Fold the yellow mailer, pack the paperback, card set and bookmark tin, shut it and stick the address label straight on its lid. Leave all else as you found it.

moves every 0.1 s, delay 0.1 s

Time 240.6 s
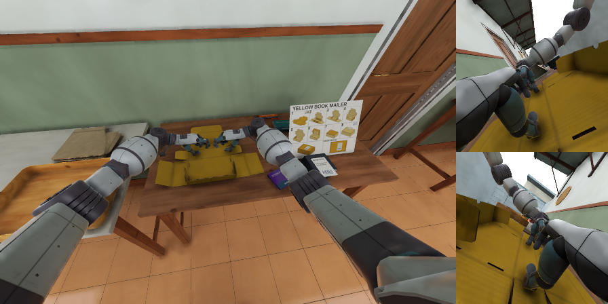C546 R490661408444582491419443486025t524526633i525590635m509554593e574618316 L468662404557582509419557487025t524474633i525410636m509446593e396603295 E491547

hold
L500501499
hold
hold
Rt500498500
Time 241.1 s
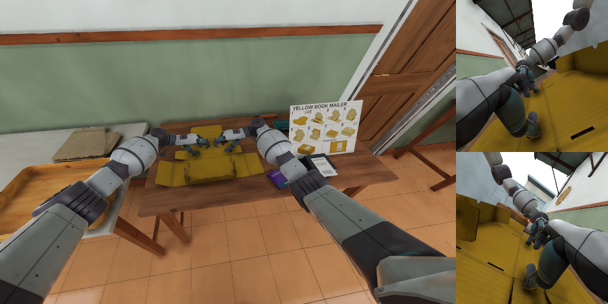C546 R490661408444582491419443486025t524526633i525590635m509554593e573618316 L468662404557582509419557487025t524474633i525410636m509446593e396603295 E491547

R502501500 L498499499
R510497502500500496500 L485496496499500503500e486492496
R521492504501500491500 L470494493499499507500e474486492
R530488506502499487500 L457490492498499510500e467480489
R533490506503499486500t500501500 L452490489498499511500e467479488
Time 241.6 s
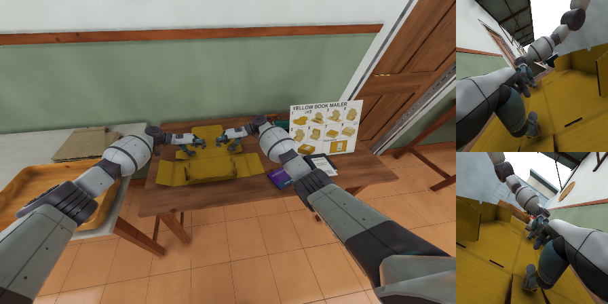C546 R497659409453588492413452485027t524525633i525590635m509554593e579615317 L458660402550586509415550485025t524474633i525410636m509446593e387599292 E491547

R532496506502499487500 L451493489498499512500e469479489
R531500506502499488500 L454497490498500512500e474480491
R527505504501499489500 L460503493497500512500e482483495
R525506505501500491500 L465506494497500512500e486485497
R521504505501500492500 L471506496498500511500e490486499
